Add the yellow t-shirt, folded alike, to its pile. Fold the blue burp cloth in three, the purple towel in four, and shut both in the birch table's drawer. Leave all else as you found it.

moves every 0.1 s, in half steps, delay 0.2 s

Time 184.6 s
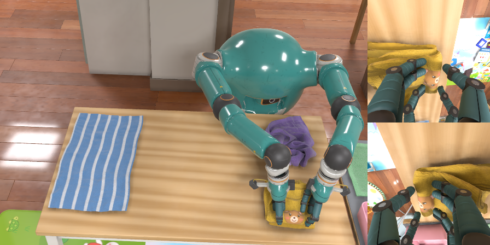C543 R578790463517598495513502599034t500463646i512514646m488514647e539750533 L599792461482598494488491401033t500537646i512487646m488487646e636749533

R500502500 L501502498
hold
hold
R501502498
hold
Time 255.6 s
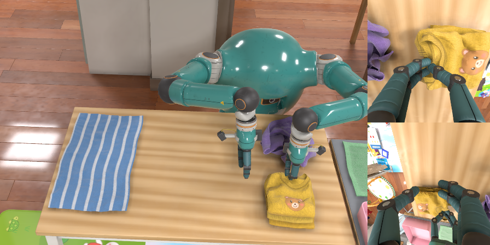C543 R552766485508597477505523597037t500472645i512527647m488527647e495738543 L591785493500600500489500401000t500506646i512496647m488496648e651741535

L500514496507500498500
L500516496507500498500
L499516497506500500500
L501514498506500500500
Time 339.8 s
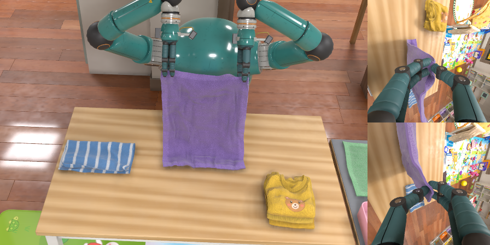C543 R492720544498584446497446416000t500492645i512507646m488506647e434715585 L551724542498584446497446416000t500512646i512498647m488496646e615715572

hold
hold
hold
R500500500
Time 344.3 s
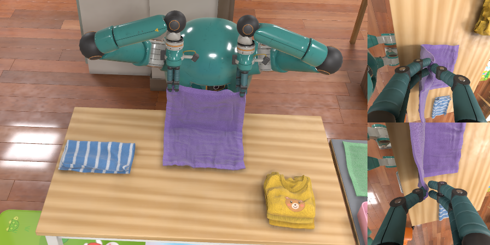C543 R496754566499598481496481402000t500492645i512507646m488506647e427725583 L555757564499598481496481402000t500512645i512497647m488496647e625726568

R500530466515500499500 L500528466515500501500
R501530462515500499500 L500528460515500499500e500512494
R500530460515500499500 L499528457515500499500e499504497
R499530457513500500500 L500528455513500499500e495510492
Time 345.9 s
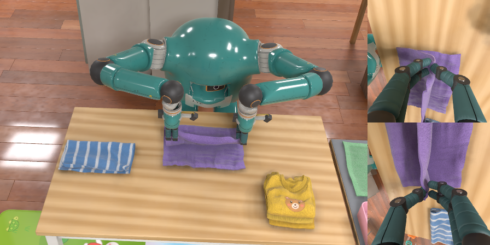C543 R495782535501597523496523403000t500492646i512506645m488506647e437740567 L555784532501597523496523403000t500511645i512497647m488496647e617740558

R498524476509500499500 L499522474508500501500
R500522478506500500500 L500518478506500500500
R500518483506500500500 L500516483506500500500
R499516487e515500493 L499514485504500500500e483502494
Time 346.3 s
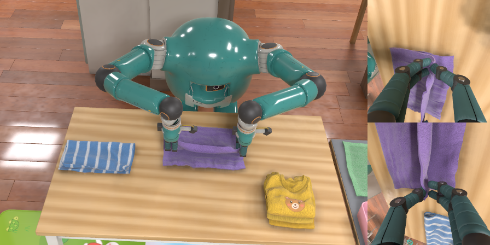C543 R495788530501595531496531405000t500492646i512506645m488506647e441744563 L555790526501595530496530405000t500511645i512497647m488495647e612743555

R499510491502500501500 L500508489503500499500e488498498
Le494494500
hold
hold
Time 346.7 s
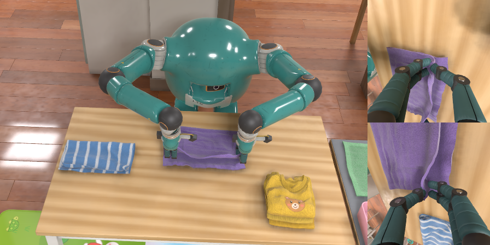C543 R495791527501594534496534406000t500492646i512506645m488506647e444745562 L555792523501594534496534406000t500511645i512497647m488495647e608744554

hold
hold
hold
R498504495503500499500 L500506496502500501500
R498510489504500500500 L497510490
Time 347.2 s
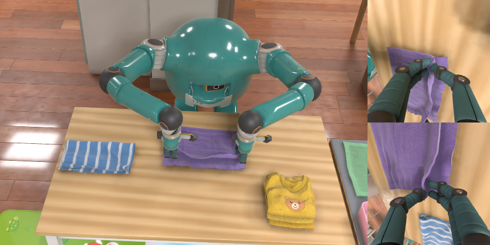C543 R495791527501594534496534406000t500492646i512506645m488506647e444745562 L555792523501594534496534406000t500511645i512497647m488495647e608744554

R497514486 L497514486504500500500
R496514488502500501500 L497514486
R496514488502500501500 L496512488502500501500
R498512489503500499500 L495510490502500501500
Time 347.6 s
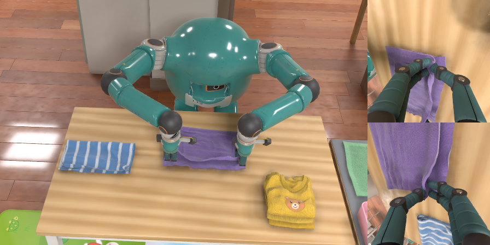C543 R495793525501593536496536407000t500492646i512506645m488506647e446746561 L554794521501593536496536407000t500511645i512497647m488495647e606745553

R498508493 L498508493
hold
hold
hold
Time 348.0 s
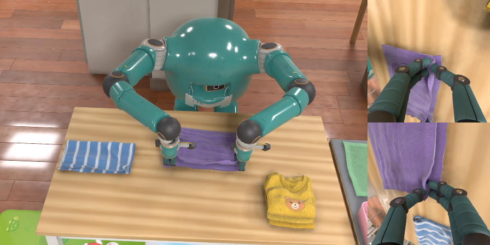C543 R494795523502593537496537407000t500492646i512506645m488506647e447748560 L553797519501593537496537407000t500511645i512497647m488495647e603747552

R499500497t500507496i500497499m500493497 L499500497t500492497i500508496m500505497
R500500494t500498498i500505500m500503498 L500498496t500500499i500497499m500496499
R500498494t500488499i500514501m500513499 L500498494t500510500i500484499m500486500e489488500
R500498494t500485500i500516501m500517500 L499498491t500513500i500481499m500483500e487484501
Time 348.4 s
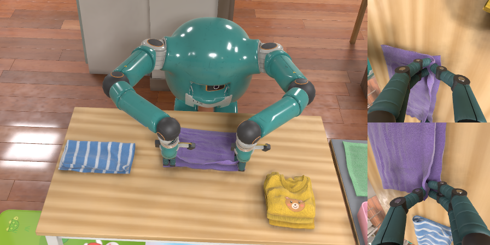C543 R494795522502593537496537407000t500491646i512506645m488506647e447748560 L553797519501593537496537407000t500511645i512497648m488495647e603747552

R500496494t500486501i500513501m500516501 L499496491t500513500i500481499m500484500
R500494494m500509501e511484500 L498494493t500507500i500490500m500491500
R501494492497500501500t500497500e511482500 L500496494498500499500t500502500
R499490491e507482503 L500490494m500499500
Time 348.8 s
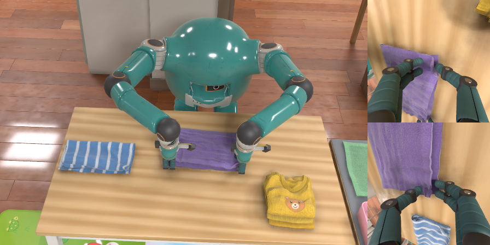C543 R494794521502593537496537407027t500477645i512521646m488521647e449748559 L553796517501593537496537407028t500523645i512479646m488479647e601745552

R498488493496500500500e504488501 L500488494496500500500
R498490493496500500500 L500490494496500500500
L500492496
hold
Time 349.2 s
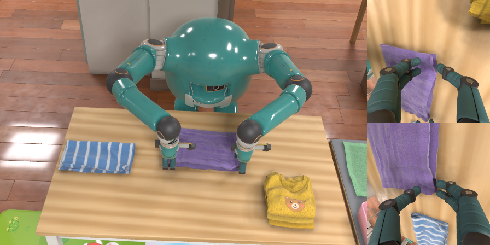C543 R494792519501594535496535406030t500476645i512523646m488523647e450745560 L553794515501594535496535406031t500524645i512477646m488477647e600744552

hold
hold
R501484498498498499500t500497500i500503500m500503500 L499486497497502501500t500503500i500497500m500497500
R499468497496494499500t500495500i500505500m500505500 L498470495495506502500t500505500i500495500m500495500
R498466499495492496500 L498466495495508502500
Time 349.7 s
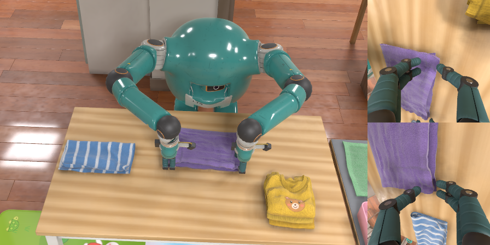C543 R494792519501594534496534406030t500476645i512523646m488523647e450745560 L553793515501594534496534406031t500524645i512477646m488477647e600744552

R498474499495490496500 L495472496497510503500
R500482504495486496500 L492482499497514503500i500499500
R503486510493484495500 L489488502494516504500
R504490518492480493500 L481490506494520504500
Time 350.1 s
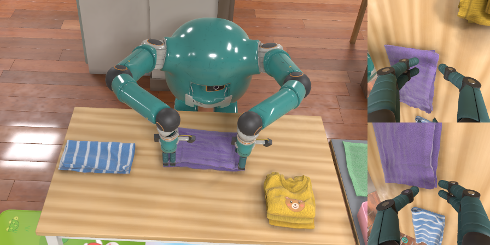C543 R493786518502595531502531405039t500471645i512527646m488528647e450742561 L553787514501595531490531406040t500529645i512472647m488472647e598741553

R505492527491478490500 L474490505494524504500
R504492534489474489500 L468492505494528504500
R506492536489472489500e462488522 L466492506492530504500
R508492541490470488500 L463492507492530504500
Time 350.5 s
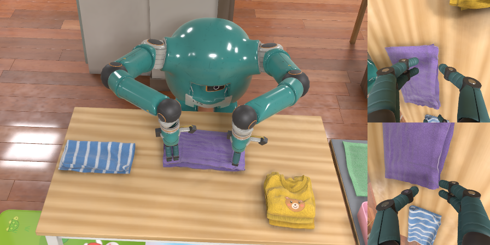C543 R494783522502597525518524405040t500471645i512528646m488528647e445740563 L549784514502596527475527407040t500529645i512472647m488472647e596740554

R509494544490468488500 L460494509495532502500
R507498543489468489500 L460496509495534502500
R508498541488468491500 L459496508495534502500
R509496540490468492500 L461498507495532502500
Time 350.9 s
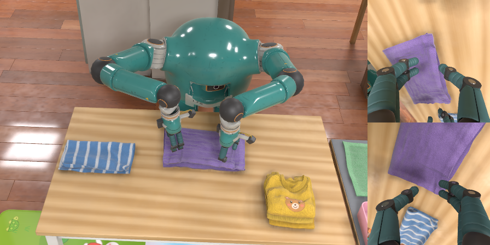C543 R496781531506598517541513410040t500471645i512528646m488528647e437739568 L541783516506598521453521414040t500529645i512472647m488472647e591738554

R508498535490468492500 L463498507497532501500
R508500531490470492500 L465500508497530501500
R506500530492472493500 L465502508496530500500
R507502528492472493500 L465502508496530500500
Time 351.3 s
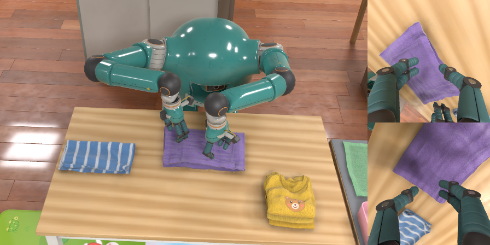C543 R498781539508599510563502422040t500471645i512528646m488528647e431739572 L532782518509598516432518429040t500529645i512472647m488472647e584738554

R507502528491470495500e484498513 L463502507498530499500
R507504526491470495500e487496512 L463504507498530499500
R505504526491470495500 L465504508498530499500
R505506526489470494500 L463506507498532499500
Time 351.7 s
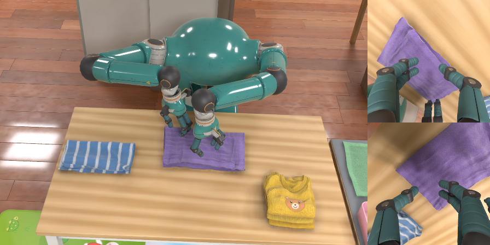C543 R499781546511599505579494438040t500471645i512528646m488528647e427740574 L524783519512599511417516446040t500529645i512472647m488472647e577738555

R505508526489470496500 L462508509498532499500
R507508526491470496500 L462508509498530499500
R508508524491470496500 L463510507499530497500
R506510524491470496500 L460512509499532497500
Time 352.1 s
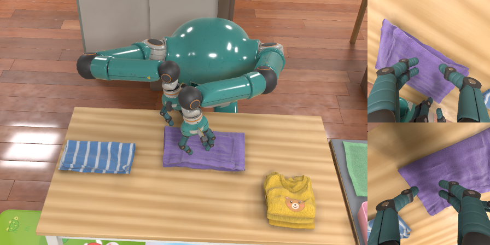C543 R501783551514599500590487459040t500471645i512528646m488528647e424740577 L516784521515599507407516467040t500529645i512472647m488472647e570738557

R504510523491470496500 L460512511499532497500
R507510522491468496500 L460512509499532497500
R507512520490470498500 L462512509501530496500
R504508512494482500500 L477508504501518498500
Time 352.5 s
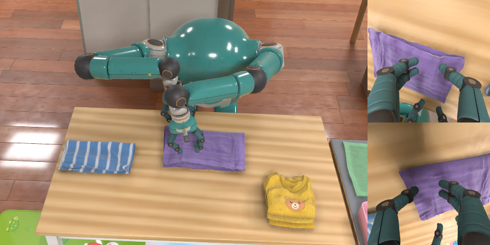C543 R502785556517598496597482482040t500471645i512528646m488528647e421742578 L508786523517598502402518490040t500529645i512472647m488472647e561740559

R500502504 L493502502
hold
L500500500500500500500
hold
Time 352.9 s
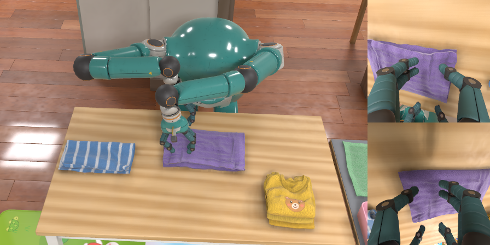C543 R503786559519598494598481497040t500471645i512528646m488528647e420743578 L502788524519598499402519504040t500529645i512472647m488472647e555741561

hold
B500495500
B501487499
B502479498
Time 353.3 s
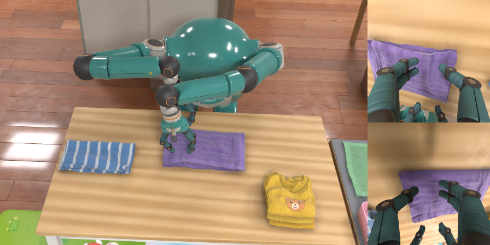C543 R503786559519598494598481497040t500471645i512528646m488528647e420743578 L502788524519598499402519504040t500529645i512472647m488472647e555741561

B502476498
B502479498
B501486499
hold
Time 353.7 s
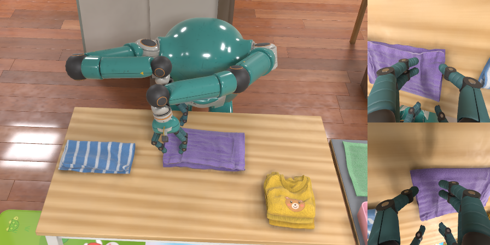C543 R495787559519598494598481496040t500471645i512528646m488528647e412743579 L494788524519598499402519505040t500529645i512472647m488472647e547741561

hold
hold
hold
hold
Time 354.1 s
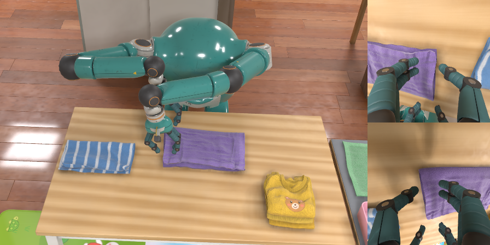C543 R491786559519598494598481496040t500471645i512528646m488528647e408743579 L490788524519598499402519505040t500529645i512472647m488472647e543741561

hold
hold
R500510500 L500510500
R500522500502500501500 L500522500499500502500
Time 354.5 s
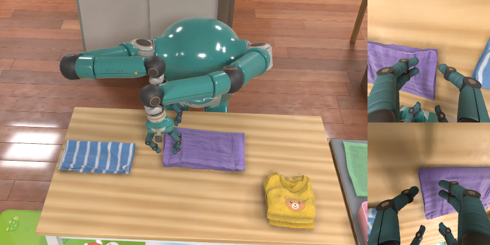C543 R491786559518598494598481496040t500471645i512528646m488528647e409743579 L490788524519598499402519505040t500529645i512472647m488472647e543741561

R499528502504500501500 L502526501
R499526502504498501500 L502526501
R500524500 L500526500501500503500
R500526500502500501500 L500526500
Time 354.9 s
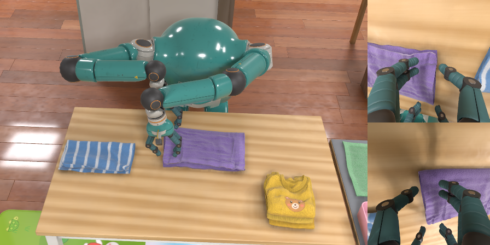C543 R491791559518598495598482496040t500471645i512528646m488528647e409745578 L491792524518598499402518505040t500529645i512472647m488472647e545743559

R500526500503500503500 L502524501
R498524499 L502524501499498502500
R498514499 L501514498
hold
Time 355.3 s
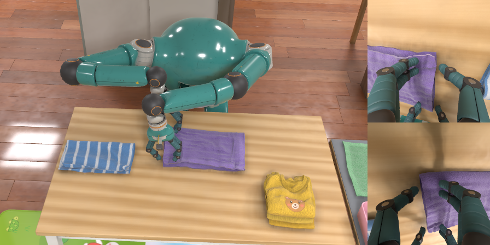C543 R491797559516599497599484496040t500471645i512528646m488528647e409747577 L491798524517599500402517505040t500529645i512472647m488472647e547745558

hold
hold
R500502500 L500502500
R500504500 L500504500
hold
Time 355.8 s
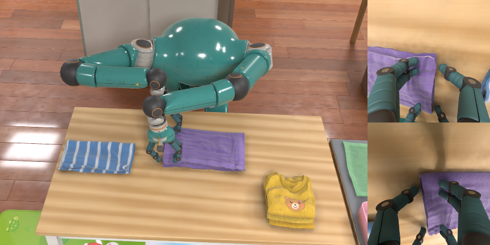C543 R491798559516599497599484496040t500471645i512528646m488528647e409748577 L491799524516599499401516504040t500529645i512472647m488472647e548746557

Rt500500501
hold
hold
L500502500t500500501
L500504500
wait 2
R504504500501500498500t500504500i500496500m500495500 L502504501501500498500t500496500i500504500m500504500
R506504500501500496500t500505500i500495500 L504504500500500496500t500495500i500505500m500505500
R506504500500500494500m500494500 L506504500t500494500m500505500
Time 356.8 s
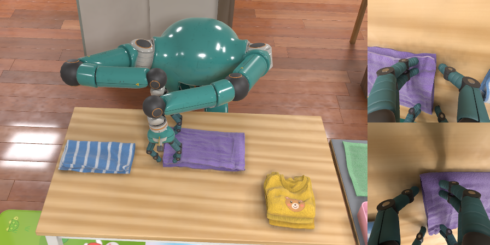C543 R491798559516599497599484496039t500471645i512528646m488528647e409748577 L490800524516599499401516504040t500528646i512472647m488472647e548746557

R504504500t500505500i500495500m500494500 L507504498500500496500t500495500i500505500m500505500
R506504500500500494500t500505500i500495500m500494500 L507502498500500494500t500495500i500505500m500505500
R506504500500500494500t500505500i500495500m500494500 L506502500501500492500t500495500i500505500m500505500
R506504500500500494500t500505500i500495500m500494500 L506502500501500492500t500495500i500505500m500505500
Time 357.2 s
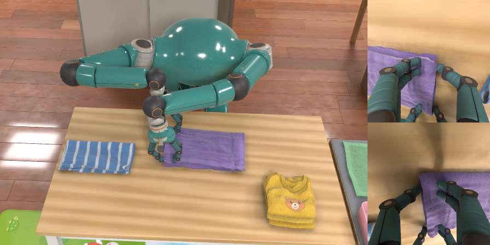C543 R492798559518598497598482496030t500476645i512523647m488523647e408748577 L491800524518598499402518504029t500523646i512477646m488477647e548746557

R506502500501500492500t500505500i500495500m500494499 L507502498499500491500t500495500i500505500m500505500
R506502500499500491500t500504500i500495500m500494499 L504502500499500491500t500495500i500505500m500505500
R504502500499500491500t500504500i500495500m500494500 L504502500499500491500t500495500i500505500m500505500
R504502500501500492500t500504500i500495500m500495500 L504500500500500494500t500495500i500505500m500506500
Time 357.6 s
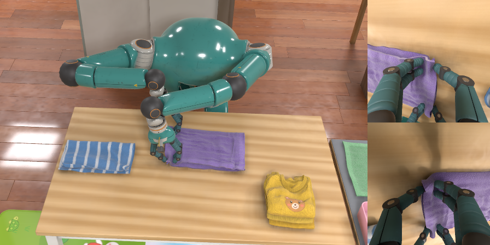C543 R493798559523597497597477496018t500482645i512518647m488517647e407749578 L493800524524597499403524504018t500518645i512482647m488482647e546746558

R504502500500500494500t500504500i500495500m500495500 L504500500500500494500t500495500i500505500m500506500
R504502500500500496500t500504500i500495500m500494500 Lt500495500i500505500m500506500
Rt500505500i500494500m500494500 L502500501t500495500i500506500m500507500
Rt500505500i500494500m500494500 Lt500494499i500506499m500507499
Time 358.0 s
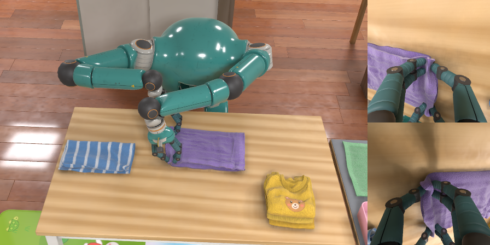C543 R494798559529596497596471496009t500486645i512513647m488512647e406750579 L494800524529596499404529504009t500513646i512487647m488487647e543747559

R502502501t500501499i500493499m500493499 Lt500499499i500507499m500508499
Ri500492499m500492499 L501502498i500508499
Rt500501499i500491499m500497499 L501502498501500498500i500508499m500504498
Lt500497499i500508499
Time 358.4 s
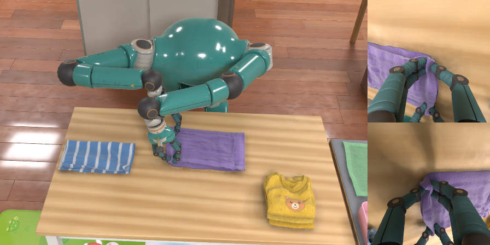C543 R495798559530595497595470496006t500486647i512510648m488509648e405750579 L494800524529596499405529504005t500512647i512489648m488490648e543747559

Rt500505498i500495497m500494497 Li500504498m500505498
R498504499t500509497i500492496m500491497 Lt500492497i500507496m500508497
Rt500513495i500490494m500488495 Lt500489495i500509495m500511496
Lt500487495i500511495m500511496
Lt500488495
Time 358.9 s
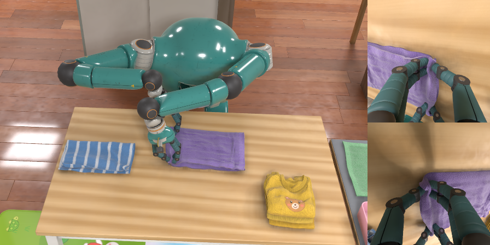C543 R495798559530595497595470496004t500485646i512507648m488506647e405750579 L495799524530595499405530504004t500513646i512492648m488492647e543747559

hold
R500500500 L500500500
R502492501 L503492499499500502500
R504484500501500503500 L504484500499500504500
R507480498 L506478500500500504500
R509478499500500504500e514484490 L509478499500500504500
R511476500500500506500e519478488 L513478499500500504500
